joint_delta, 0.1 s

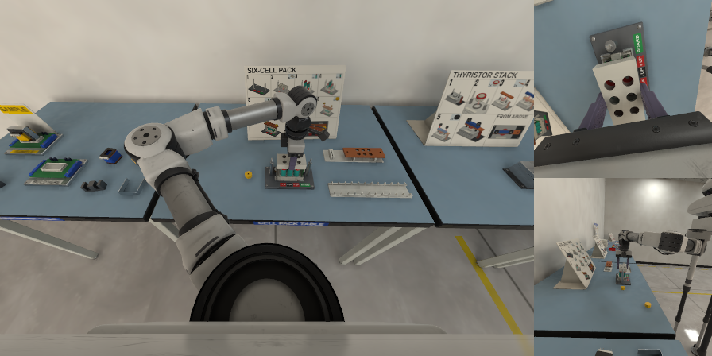R joints -45 95 88 112 85 91 24, 691 -87 919, -1 1 -100, -100 1 1, 53. Torso joints 626. Base. Head 0 53. Camera 244 0 1409, 60 0 -80, 0 -100 0

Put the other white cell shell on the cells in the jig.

R499488505502514499499490 T499 B500500500 E500499
